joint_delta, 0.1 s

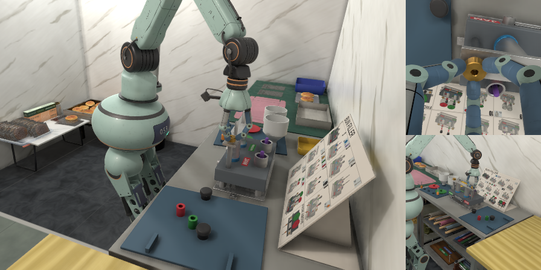R joints 27 27 102 2 46 -96, 443 -227 198, 0 -2 -100, 36 93 -2, 23, tips 0 -18 145, 18 10 146, -16 10 145. Torso joints 313. Base. Camera 604 -993 543, -29 87 -41, 94 34 5

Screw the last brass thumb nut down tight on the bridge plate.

R502504493502512767485t501506497i487492494m507500497 B500500500
